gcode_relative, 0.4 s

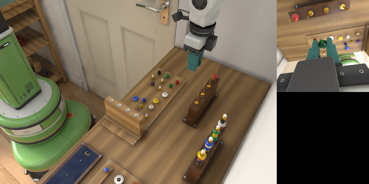R 844 181 183, -1 0 -100, -6 -100 0, 20. Base. Camera 1015 -381 688, -38 55 -75, 84 54 -3

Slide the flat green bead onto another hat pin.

G91 G1 X49.0 Y16.0 Z-2.1 A0.0 B0.0 C0.0 S0.0
